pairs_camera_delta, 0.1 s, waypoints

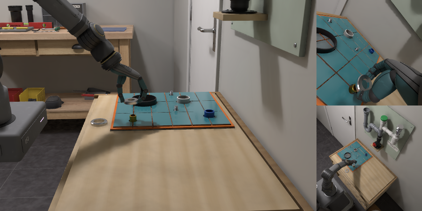R -80 -21 1057, 2 95 30, 100 -3 2, 39, tips 13 12 105, 18 64 106, 4 64 105. Base. Camera 406, 0 -95 -31

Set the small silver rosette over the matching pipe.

position x=+2 y=+0 z=-2 rotation rx=+0.0 ry=-0.9 rz=-0.4 grip=-15 thumb thumb_x=+1 thumb_y=+7 thumb_z=-1 index index_x=+0 index_y=-4 index_z=-1 middle middle_x=+0 middle_y=-1 middle_z=-1 | base forward=+0 left=+0 turn_left=+0.0
